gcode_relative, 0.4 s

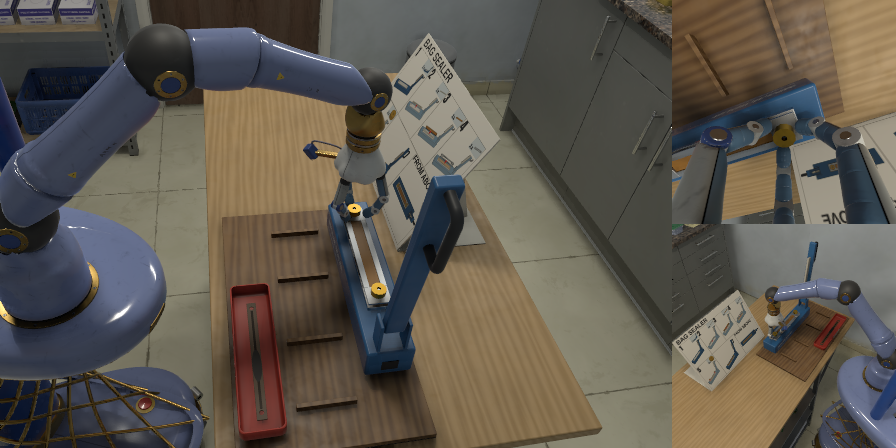R 527 290 105, -1 0 -100, 48 88 0, 31, tips 0 -24 146, 20 11 146, -21 11 146. Base. Camera 619 -518 818, -11 72 -68, 97 21 7

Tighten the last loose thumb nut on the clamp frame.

G91 G1 X0.1 Y0.2 Z-0.4 A0.1 B0.0 C47.8 S31.5
